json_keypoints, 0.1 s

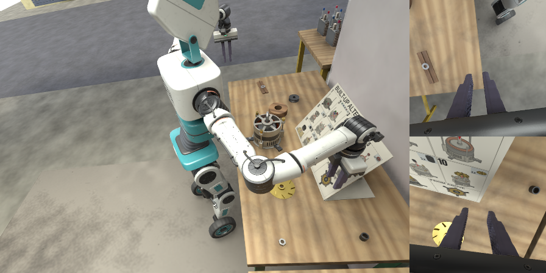R 345 -573 145, 0 1 -100, -29 -96 -1, 38. L 360 299 246, 0 0 -100, -93 36 0, 20. Base. Camera -141 -849 887, 15 69 -71, 91 -37 -16
{"right": {"points": [345.3, -574.5, 264.6, 353.3, -545.4, 144.9, 336.7, -601.1, 144.3]}, "left": {"points": [359.9, 299.7, 366.1, 340.9, 306.7, 246.2, 378.2, 292.1, 246.1]}, "base": [0.0, 0.0, 0.000]}

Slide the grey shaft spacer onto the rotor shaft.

{"right": {"points": [348.1, -622.9, 243.6, 356.3, -595.4, 123.5, 339.7, -651.1, 123.7]}, "left": {"points": [359.9, 299.8, 366.2, 340.8, 306.8, 246.2, 378.1, 292.2, 246.2]}, "base": [0.1, -0.1, 0.000]}
